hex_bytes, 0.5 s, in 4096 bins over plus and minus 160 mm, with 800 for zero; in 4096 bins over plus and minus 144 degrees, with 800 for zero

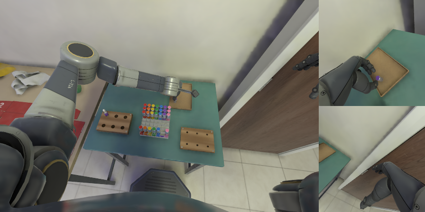R 465 336 297, 0 100 0, 12 0 99, 96, tips 15 -12 123, 21 106 124, 4 106 125, -13 107 122, -28 104 102. L 88 622 439, 0 100 0, -32 0 -95, 25, tips 15 -27 124, 24 -67 125, 6 -67 125, -10 -40 66, -22 -39 59. Base. Head 7 59. Camera 1547, 0 86 51, 100 0 0

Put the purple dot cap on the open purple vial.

8008008008008008000008008008008008008008008008008008008008008008008127F4995800800800BC8800800800800800800800800800800800800800800800800800800800800
